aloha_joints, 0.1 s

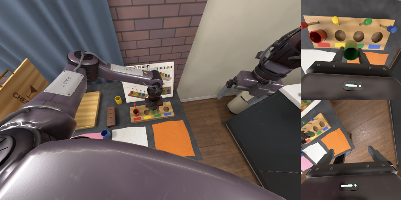R joints -28 135 37 115 -71 35 146, 438 -266 406, 0 0 -100, 0 -100 0, 110. L joints 83 23 -110 90 -67 -6 -1, 458 80 117, 0 0 -100, 36 -93 0, 45. Torso joints 852. Base. Camera 125 16 750, 53 14 -84, 25 -97 0
[1.457, 0.395, -1.925, 1.573, -1.173, -0.112, -0.026, 0.41, -0.493, 2.361, 0.653, 1.999, -1.247, 0.604, 2.548, 1.00, 0.852, 0.000, 0.000, 0.000]

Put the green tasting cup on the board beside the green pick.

[1.439, 0.314, -1.925, 1.426, -1.159, -0.079, -0.081, 0.36, -0.493, 2.361, 0.653, 1.999, -1.247, 0.604, 2.548, 1.00, 0.852, 0.000, 0.000, 0.000]
